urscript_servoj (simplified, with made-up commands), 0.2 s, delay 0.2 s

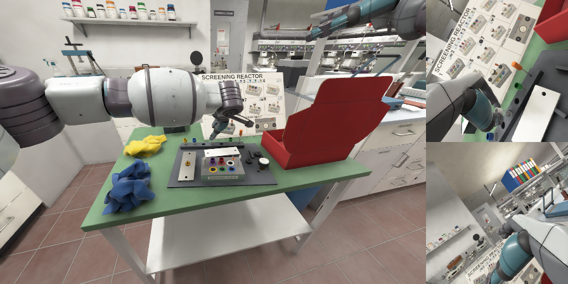R joints 80 60 8 134 -132 81 -77, 651 -363 452, 78 57 -26, 62 -75 24, 119, tips 21 -14 152, 30 130 154, 6 130 155. L joints 137 13 -98 95 52 -81 55, 824 -127 82, 23 36 -90, -91 40 -7, 2, tips 21 -41 153, 25 -73 155, 9 -54 80. Torso joints 284. Camera 265 -17 404, 83 -16 -54, -19 -98 0
right: servoj([1.3950, 1.0449, 0.1433, 2.3387, -2.3063, 1.4114, -1.3366])
right: rq_move(0)
right: set_thumb([0.021, -0.014, 0.152])
right: set_index([0.030, 0.130, 0.154])
right: set_middle([0.006, 0.130, 0.155])
left: servoj([2.3867, 0.2283, -1.7093, 1.6502, 0.9163, -1.4177, 0.9626])
left: rq_move(251)
left: set_thumb([0.021, -0.041, 0.153])
left: set_index([0.025, -0.073, 0.155])
left: set_middle([0.009, -0.054, 0.080])
set_torso([0.284])

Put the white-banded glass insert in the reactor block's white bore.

right: servoj([1.3893, 1.0441, 0.1465, 2.3398, -2.3072, 1.4103, -1.3374])
left: servoj([2.4392, 0.2269, -1.6678, 1.8040, 0.9730, -1.5265, 1.0435])
left: rq_move(255)
left: set_thumb([0.022, -0.052, 0.150])
left: set_index([0.026, -0.063, 0.152])
left: set_middle([0.009, -0.056, 0.078])
set_torso([0.285])
